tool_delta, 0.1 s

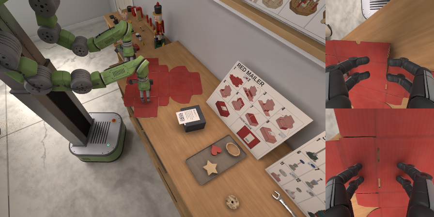R -134 852 692, 2 100 1, 0 -1 100, 79, tips 18 -48 147, 18 48 146, -18 48 147, -18 -48 146. L -242 802 900, 2 97 -25, 1 25 97, 36, tips 18 23 124, 18 -29 131, -18 -29 130, -18 22 124. Base. Camera 870, -3 82 57, 100 4 0

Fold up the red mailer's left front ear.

R504499519501502500507t500500499i500506501m500500500r500503502 L500475537490502501506t500506506i500501500m500501500r500507506 B500500499
